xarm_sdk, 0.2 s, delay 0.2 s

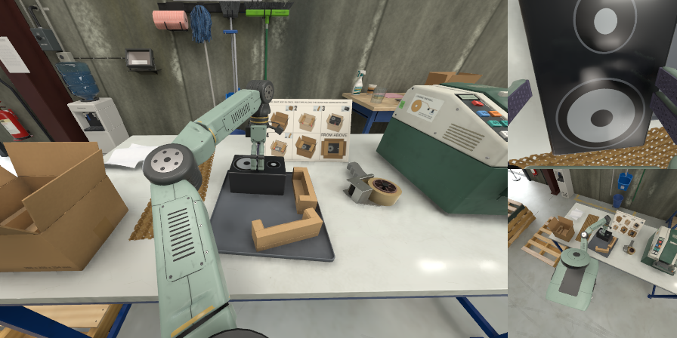R 778 -149 106, -12 3 -99, -95 29 12, 120. Base. Head -12 35. Camera 242 -18 457, 80 -17 -57, -21 -98 0
arm.set_servo_cartesian([778.3, -148.8, 106.2, 173.0, -0.1, -106.8])
arm.set_gripper_position(850)
base.move(0.0, 0.0, 0.0)
head.move(-11.9, 34.9)

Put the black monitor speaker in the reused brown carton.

arm.set_servo_cartesian([777.5, -148.2, 86.8, 173.0, -0.1, -106.7])
base.move(0.0, 0.2, 0.0)
head.move(-12.0, 34.9)
